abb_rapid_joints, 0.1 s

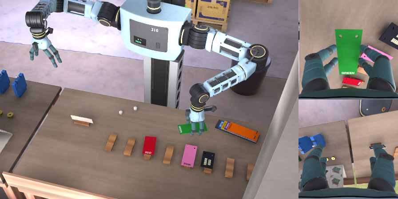R joints 152 85 -133 109 -79 106 114, 388 -413 265, 0 0 -100, 0 100 0, 112, tips 19 -66 131, 19 66 131, -19 66 131, -19 -66 131. L joints 102 87 -118 128 -99 77 75, 351 329 72, 1 -1 -100, 84 55 0, 51, tips 19 34 131, 19 -33 131, -19 -33 131, -19 34 131. Torso joints 700. Base. Camera 1420 551 1352, -64 -27 -72, -39 92 0
T_ROB_R: MoveAbsJ [151.7,84.8,-133.3,109.3,-79.1,105.5,114.1], vmax, fine, tool0;
T_ROB_R: g_MoveTo 111.7;
T_ROB_R: Set_thumb [18.6,-65.9,131.2];
T_ROB_R: Set_index [18.6,65.7,131.2];
T_ROB_R: Set_middle [-18.6,65.7,131.2];
T_ROB_R: Set_ring [-18.6,-65.7,131.2];
T_ROB_L: MoveAbsJ [102.4,87.5,-118.1,128.5,-99.3,76.6,74.9], vmax, fine, tool0;
T_ROB_L: g_MoveTo 51.0;
T_ROB_L: Set_thumb [18.6,34.0,131.3];
T_ROB_L: Set_index [18.6,-33.2,130.7];
T_ROB_L: Set_middle [-18.6,-33.4,130.7];
T_ROB_L: Set_ring [-18.6,33.6,130.9];
Set_torso [700.5];
Set_base [0.0,0.0,0.0];

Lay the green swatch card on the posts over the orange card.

T_ROB_R: MoveAbsJ [151.6,84.7,-133.3,109.3,-79.2,105.5,114.1], vmax, fine, tool0;
T_ROB_L: MoveAbsJ [101.2,103.8,-115.9,129.6,-101.8,80.0,48.5], vmax, fine, tool0;
T_ROB_L: g_MoveTo 47.8;
T_ROB_L: Set_thumb [18.6,32.6,131.2];
T_ROB_L: Set_index [18.6,-30.9,130.4];
T_ROB_L: Set_middle [-18.6,-31.1,130.4];
T_ROB_L: Set_ring [-18.6,31.2,130.3];
Set_base [0.0,0.1,0.0];
